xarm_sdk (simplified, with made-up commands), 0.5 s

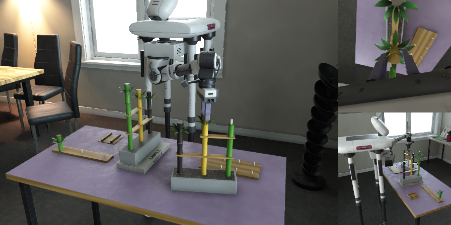R 668 447 337, 0 0 -100, -81 -59 0, 35. Base. Camera 1715 819 761, -83 -43 -35, -45 89 -1
arm.set_servo_cartesian([667.8, 446.7, 337.0, 180.0, 0.0, -54.1])
arm.set_gripper_position(269)
base.move(0.0, 0.0, 0.0)

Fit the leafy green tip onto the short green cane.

arm.set_servo_cartesian([669.4, 441.7, 365.4, 180.0, 0.0, -54.1])
